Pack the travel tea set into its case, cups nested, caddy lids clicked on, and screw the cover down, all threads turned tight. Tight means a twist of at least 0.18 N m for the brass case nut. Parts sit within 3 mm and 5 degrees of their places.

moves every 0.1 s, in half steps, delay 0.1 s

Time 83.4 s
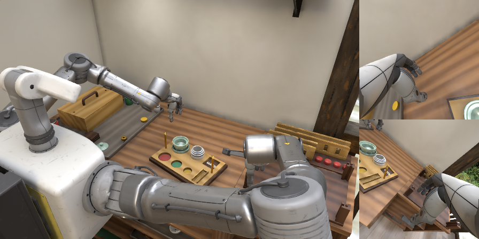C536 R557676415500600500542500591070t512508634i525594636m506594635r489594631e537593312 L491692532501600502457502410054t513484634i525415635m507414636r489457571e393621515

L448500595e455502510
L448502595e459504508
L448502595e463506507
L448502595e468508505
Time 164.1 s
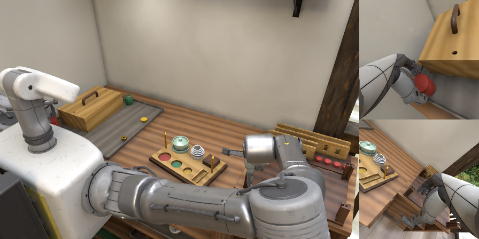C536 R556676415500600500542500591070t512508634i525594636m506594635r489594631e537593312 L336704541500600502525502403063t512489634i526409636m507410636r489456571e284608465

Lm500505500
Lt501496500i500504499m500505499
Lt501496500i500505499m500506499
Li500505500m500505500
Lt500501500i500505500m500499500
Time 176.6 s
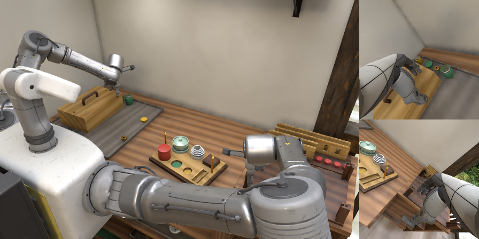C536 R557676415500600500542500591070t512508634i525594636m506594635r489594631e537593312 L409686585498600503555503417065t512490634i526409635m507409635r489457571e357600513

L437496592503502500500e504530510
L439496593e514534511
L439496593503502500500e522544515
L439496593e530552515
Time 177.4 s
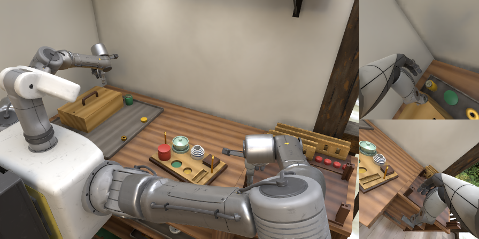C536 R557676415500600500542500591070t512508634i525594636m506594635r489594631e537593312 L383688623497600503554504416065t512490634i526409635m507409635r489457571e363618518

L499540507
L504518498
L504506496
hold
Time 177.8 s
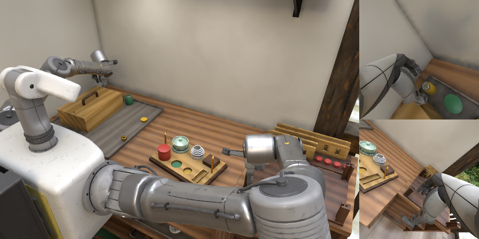C536 R557676415500600500542500591070t512508634i525594636m506594635r489594631e536593312 L381696626497600503553504415065t512490634i526409635m507409635r489457571e367627519

hold
L500498497
hold
hold
L500498494
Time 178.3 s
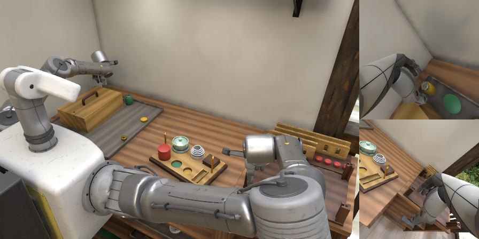C536 R557676415500600500542500591070t512508634i525594636m506594635r489594631e537593312 L381697626497600504553505415065t512490634i526409635m507409635r489457571e367627519

hold
hold
hold
L496506499t501497500i500504500m500503500
L494514500t501495500i500505500m500505500
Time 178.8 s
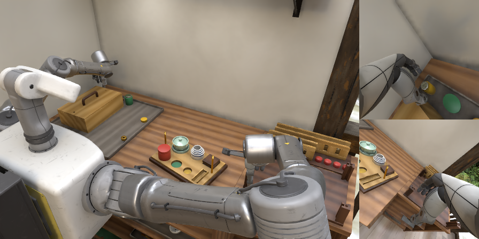C536 R557676415500600500542500591070t512508634i525594636m506594635r489594631e536593312 L382697626497600504553505415065t512490634i526409635m507409635r489457571e367627519

L494524500i500505500m500505500
L496528499t501496500i500504500m500505500
L494532497t500498500i500501500m500501500
L496530496t500490499i499505500m500505499r500500499
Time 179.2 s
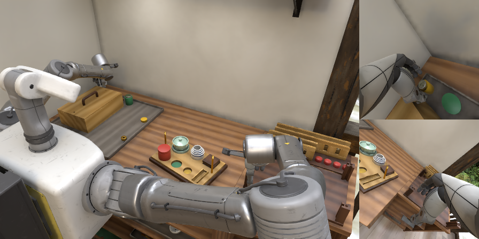C536 R557676415500600500542500591070t512508634i525594636m506594635r489594631e537593312 L381702627497600504553505415053t513485634i526415635m507415635r489457571e368631519

L498528496t500498500i500501500m500501500r500500501
L498520496t500494500i500504500m500504500r500499500
L498510496t499503500i500499500m500499500r500500501
hold
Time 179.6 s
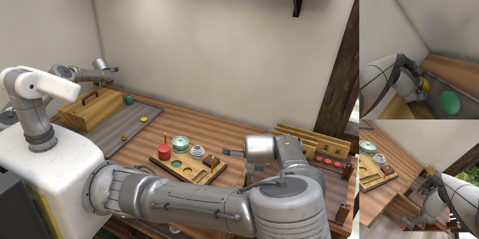C536 R557676415500600500542500591070t512508634i525594636m506594635r489594631e536593312 L381707627497600504553505415045t514479634i526418635m507418635r489456571e369636519

Li500498500m500498500
hold
Lt500498500i500502500m500501500
Lt501495500i500505500m500504500
hold
Lt501496500i500505500m500504500
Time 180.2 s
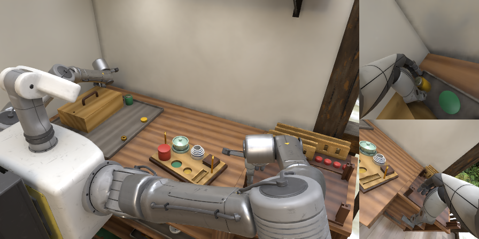C536 R557676415500600500542500591070t512508634i525594636m506594635r489594631e536593312 L381708627497600504553505415046t514480634i525419635m507418635r489457572e369636519

Lt501497500i500505500m500504500
Lt500497500i500505500m500504500
Lt500497500i500505500m500504500
Lt500497500i500505500m500504500
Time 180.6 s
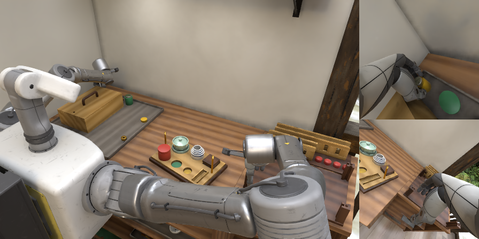C536 R557676415500600500542500591070t512508634i525594636m506594635r489594631e536593312 L381708627497600504553505415036t514476634i525425635m507423635r489457572e369636519

Lt501497500i500505500m500504500
Lt500501500i500499500m500504500
Li500499500m500504500
Lt500499500i500502500m500499500
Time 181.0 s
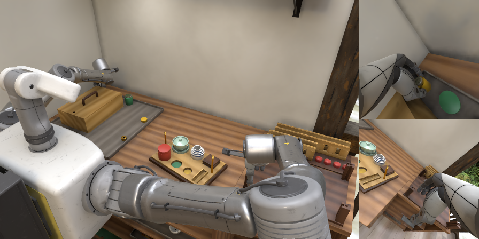C536 R557676415500600500542500591070t512508634i525594636m506594635r489594631e536593312 L381708627497600504553505415031t514475634i526428636m507428635r489457572e369636519

Lt501490498i499506499m500502499r500500499
Lt502483497i499509498m500505498r500500497
L498496496t501487497i499506498
L498486496t501487497i499508498m500506498r500500497
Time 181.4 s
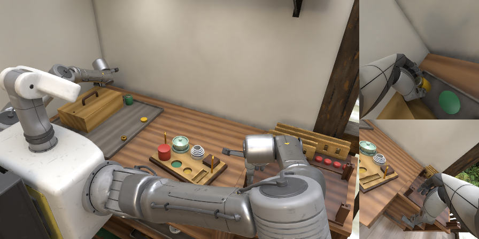C536 R557676415500600500542500591070t512508634i525594636m506594635r489594631e537593312 L381708627497600504553505415028t515473634i526429636m507428635r489457570e369636519

L497470497t501486497m499507498r500500497
Re506506503 L498446496t501485497i499509498r500500497e497464500
L501422493t501485497r500500497e490444496
L508404483500502500500t501484496i499509497r500499497e479430496
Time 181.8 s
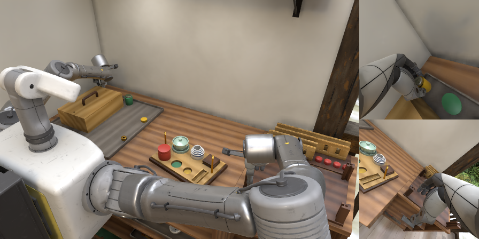C536 R557676415500600500542500591070t512508634i525594636m506594635r489594631e536593312 L381700627497600504553505415028t515473634i526430636m506429635r489457566e368631519

L516398471t501484496r500499497e473422491
L529404455500504500500t501483495i498510497m500507497r500499497e467414485
L541418440500506500500t501480495m500508497e466416481
L551440424499508499500t501480495i498511497r500499498e467426480
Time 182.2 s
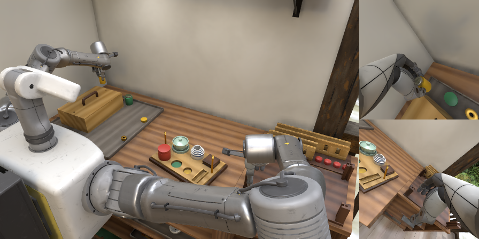C536 R557676415500600500542500591070t512508634i525594636m506594635r489594631e537593312 L386681620497600505551506414027t515473634i526430635m506429635r489455562e361614517

L559458415497508500500t501480495
L563476411497510500500t501480495r500498499
L566488408497510500500t501480495
L566494408499510499500t501480495
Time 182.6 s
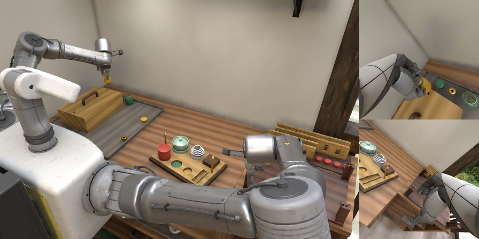C536 R557676415500600500542500591070t512508634i525594636m506594635r489594631e537593312 L398673603498600505545506411027t515473634i526430635m506429635r489454560e353600512

L566496408499510499500t501480495e504472490
L564496409497508500500t501480495e514472491
L566496408497508500500t501480495e517478494
L566496408497510500500t501480494e521482495
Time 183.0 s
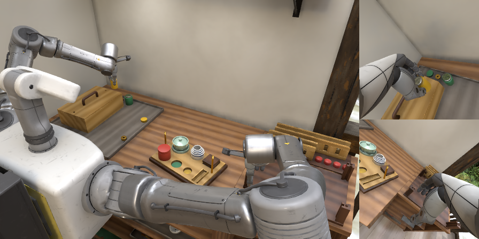C536 R557676415500600500542500591070t512508634i525594636m506594635r489594631e537593312 L412672584498600505540506408027t515473634i526430635m506429635r489453560e352593510

L566498408497510500500t501480494e527482495
L566498408497510500500t501480494e534482496
L566496408499510499500t500480495e537484496
L566498408500508500500t500480495e542484496
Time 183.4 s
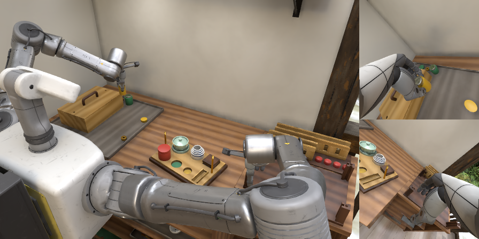C536 R557676415500600500542500591070t512508634i525594636m506594635r489594631e537593312 L426671565499600505533505406027t515473634i526429635m506429635r489453560e356589508

L566498408499508501500t500480495e548484496
L566496408497510500500t500480495e554486496
L564496409497510500500t500480495e554486493
L564496409497510500500t500480494e558486492
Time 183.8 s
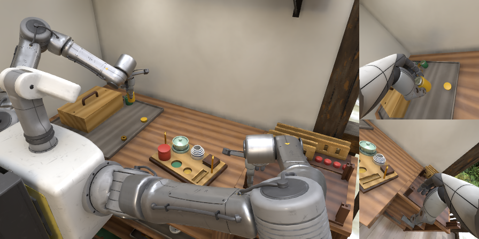C536 R557676415500600500542500591070t512508634i525594636m506594635r489594631e537593312 L440671546499600505527506404027t515473634i526429635m506429635r489453560e365585507

L564496409497510500500t500483495i498510497m500507497e565488490
L564496409499510499500t500481495i498511497m500508497e568488487
L563496411500508500500t500483495i498510497m500507497
L562496409500508500500t499486497i499508498m500505498
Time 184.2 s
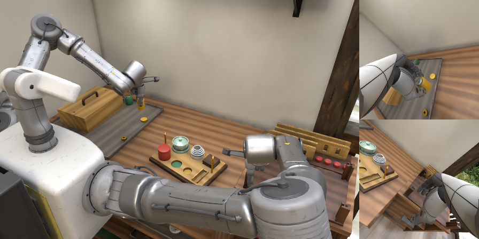C536 R557676415500600500542500591070t512508634i525594636m506594635r489594631e537593312 L454670527499600505520505402027t515473634i526429635m506429635r489453560e377582505

L563496411499510499500t499486497
L563494411499510499500t499484496i499509497m500506498e576490473
L563494411499510501500t499483495i498510497e578488467
L563494408499510501500t500481495i498511497m500508498e578494464
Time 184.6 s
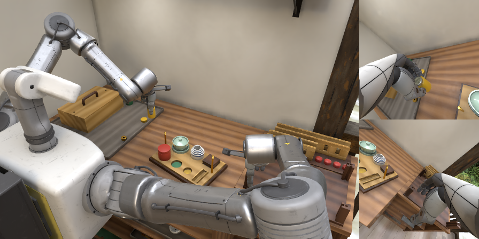C536 R557676415500600500542500591070t512508634i525594636m506594635r489594631e537593312 L468669509500600505514505401028t515473634i526430635m506429635r489453560e392580500

L562496409499510499500t500480494m500508497e577498463
L563496411499508499500t500480494
L563494411499508499500t500480495
L563496411500510500500t499480495
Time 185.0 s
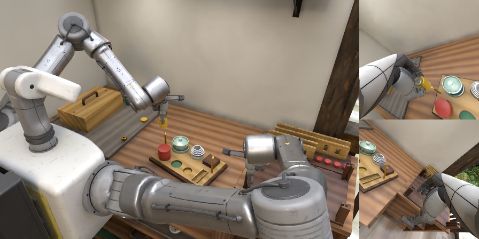C536 R557676415500600500542500591070t512508634i525594636m506594635r489594631e537593312 L481669490499600505508505400027t515473634i526429635m506429635r489453560e408578492

L563500411500510500500t499480495
L562510412499510499500t499480494e574514446
L559522415499508499500t499480494
L551542424499508499500t499480494
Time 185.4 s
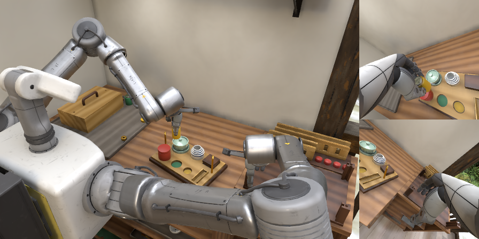C536 R557676415500600500542500591070t512508634i525594636m506594635r489594631e537593312 L495670471500600505501505400027t515473634i526429635m506429635r489453560e423580481

L545560435499508499500t499480494
L531580453t499480494
L519590468501504499500t499480494
L510588484t499480495e541560486
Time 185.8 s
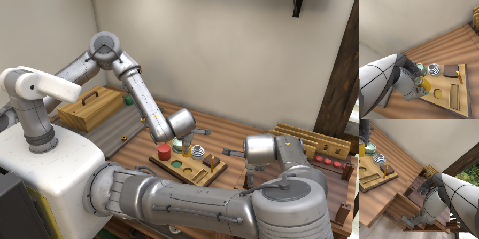C536 R557676415500600500542500591070t512508634i525594636m506594635r489594631e537593312 L504684459499600505497505400027t515473634i526429635m506429635r489453560e437589473

L501578493t499480495e530552492
L497556497t499480494e517536497
L496536499499500499500t499480494
L497514500t498482495m500507497
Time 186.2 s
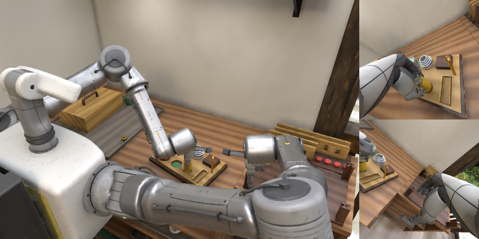C536 R557676415500600500542500591070t512508634i525594636m506594635r489594631e537593312 L505699457500600505496505400027t515473634i526429635m506429635r489453560e444599471

Lt498487497i499509498m500505499
Lt498487497
L497498500t498487496m500505498
Lt498486497
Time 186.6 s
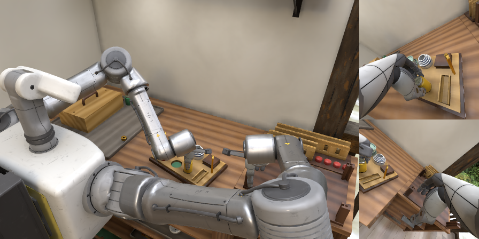C536 R557676415500600500542500591070t512508634i525594636m506594635r489594631e537593312 L505701457500600505496505400028t515473634i526430636m507429635r489453560e444601471

Lt498486497
L496498502t498486496
Lt498485496
L496498502t498486496
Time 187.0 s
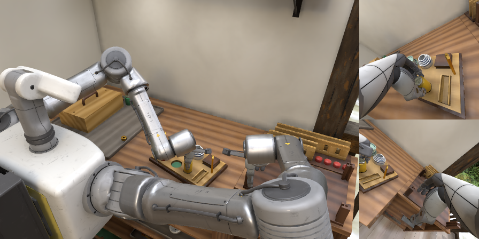C536 R557676415500600500542500591070t512508634i525594636m506594635r489594631e537593312 L505701458500600505496505400028t515473634i526430636m507429635r489453560e444601471

Lt498486497
Lt498486497
Lt498486497
L497500500t498486497
L496502502t498486497
L496504502t498486497
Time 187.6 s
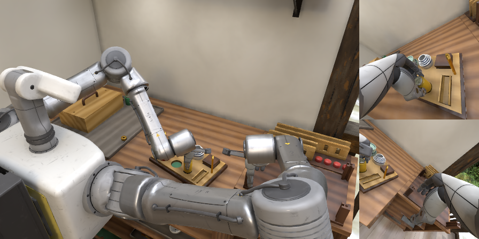C536 R557676415500600500542500591070t512508634i525594636m506594635r489594631e537593312 L505701458500600505496505400028t515474634i526430636m507429635r489453560e444601472

L497506500t498485496
L497508500t498485496
L499510499t498486496i498508497
L499510499t498486497
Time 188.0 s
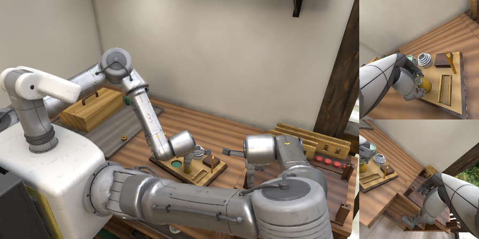C536 R557676415500600500542500591070t512508634i525594636m506594635r489594631e537593312 L505703458500600505496505400028t515473634i526430636m507429635r489453560e444602472

L499508499t498486497
L497506500t498486497
Lt498485497m501504499
Lt498485496
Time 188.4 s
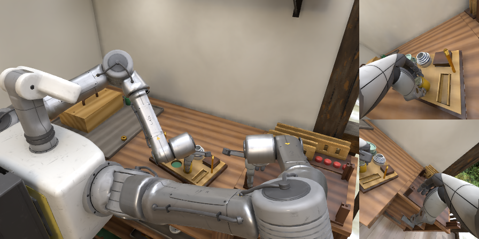C536 R557676415500600500542500591070t512508634i525594636m506594635r489594631e537593312 L505705458500600505496505400028t515474634i526430635m507429635r489453560e444604472

Lt497485496
Lt497486497
Lt499493498i499504499m500502499
Lt500501500i500501500m500501500
Li500499500m500499500
hold
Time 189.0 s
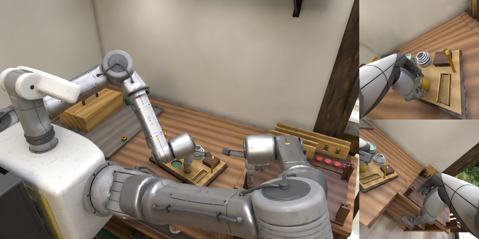C536 R557676415500600500542500591070t512508634i525594636m506594635r489594631e537593312 L505705458500600505496505400030t514475634i526429635m508428635r489453560e444604472

Lt500501500i500499500m500499500
L497498500500502500500i500499500m500499500
L497490500t499505500i500495500m500495500
L496478499t499507500i500490500m500491500r500502505
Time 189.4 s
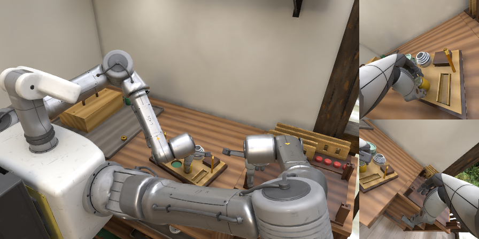C536 R557676415500600500542500591070t512508634i525594636m506594635r489594631e537593312 L505705458500600505495505400033t514476634i526427635m508427635r489453560e444604472

L497460497i500490500m499490500r500503507
L499442499r500503507
L494424506t500501500r500501506
L489410514e468440505
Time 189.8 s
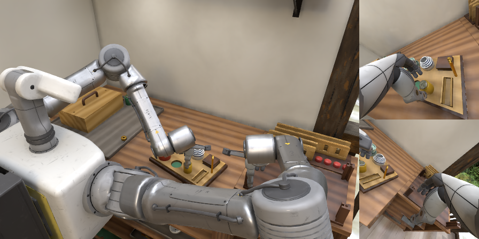C536 R557676415500600500542500591070t512508634i525594636m506594635r489594631e537593312 L505696458500600505495505400050t513483634i526417635m507416635r489457568e442599472

L478408534
L465422557r500500501
L451448580
L447476593
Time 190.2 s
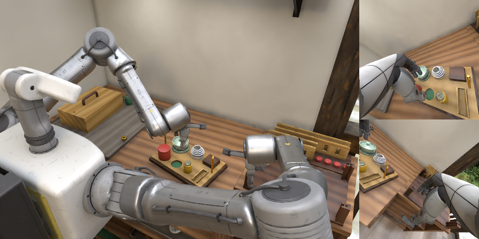C536 R557676415500600500542500591070t512508634i525594636m506594635r489594631e537593312 L500678467501600505495505400050t513483634i526417635m507416635r489456571e432587477

L444494599e435492557
L443502598e435498554
L441504596e431504553
L443506598500498500500e430508550
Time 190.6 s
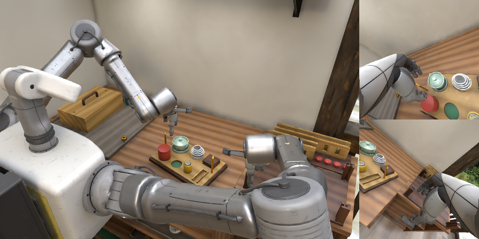C536 R557676415500600500542500591070t512508634i525594636m506594635r489594631e537593312 L488678488500600504495504400050t513483634i526417635m507416635r489457571e417584489

L443506598e429508546
L443506598e429510543
L443506598500500500500e429512540
L443504598e430514536
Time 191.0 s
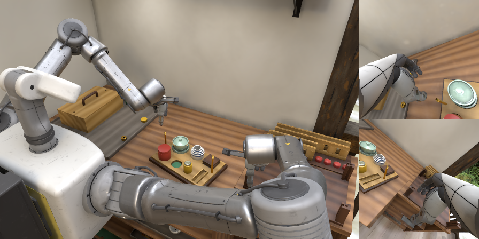C536 R557676415500600500542500591070t512508634i525594636m506594635r489594631e537593312 L477679509500600504495504400050t513483634i526417635m507416635r489457571e402585499

L443504598e431516531
L443506598e433518527
L443504598e437518523
L443506595e440518520
